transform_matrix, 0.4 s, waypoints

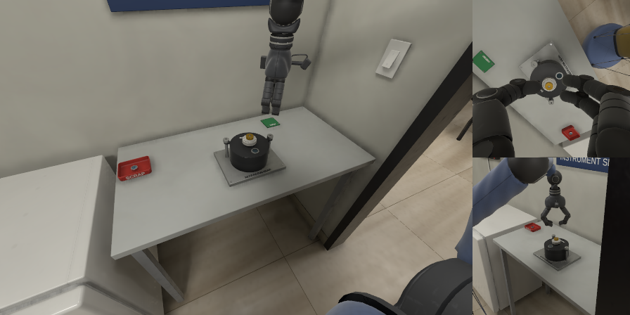R 659 -272 265, 0 0 -100, -87 49 0, 32, tips 0 -28 158, 15 27 160, -15 27 160. Base. Head -13 43. Camera 136 -25 569, 71 -17 -68, -23 -97 0
matrix: -0.493 -0.870 -0.004 0.659 -0.870 0.493 -0.004 -0.272 0.006 0.002 -1.000 0.265; gripper: 0.032; thumb: 0.000 -0.028 0.158; index: 0.015 0.027 0.160; middle: -0.015 0.027 0.160
base: 0.000 0.000 0.000
head: -0.235 0.742

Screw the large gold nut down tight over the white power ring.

done
